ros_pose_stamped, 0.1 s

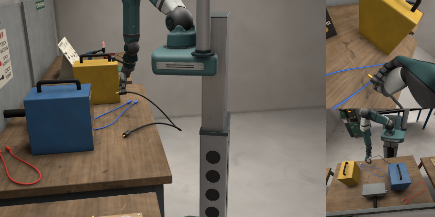R 400 -205 975, 3 40 -92, 40 -84 -36, 16, tips 15 33 123, 22 64 125, 4 64 126. Base. Camera -217 1565 1507, 21 -92 -32, -98 -21 -3
pose: {position: {x: 0.3998, y: -0.2054, z: 0.9750}, orientation: {x: -0.959, y: -0.197, z: -0.056, w: 0.197}}
gripper: {position: 0.0159}
thumb: {thumb_x: 0.0150, thumb_y: 0.0332, thumb_z: 0.1233}
index: {index_x: 0.0217, index_y: 0.0642, index_z: 0.1248}
middle: {middle_x: 0.0040, middle_y: 0.0640, middle_z: 0.1256}
base: {forward: 0.0000, left: 0.0000, turn_left: 0.000}

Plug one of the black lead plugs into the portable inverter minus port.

pose: {position: {x: 0.4051, y: -0.2741, z: 0.9656}, orientation: {x: -0.969, y: -0.164, z: -0.077, w: 0.167}}
gripper: {position: 0.0009}
thumb: {thumb_x: 0.0192, thumb_y: 0.0637, thumb_z: 0.1088}
index: {index_x: 0.0202, index_y: 0.0427, index_z: 0.1160}
middle: {middle_x: 0.0045, middle_y: 0.0507, middle_z: 0.1200}
base: {forward: 0.0000, left: 0.0000, turn_left: 0.001}
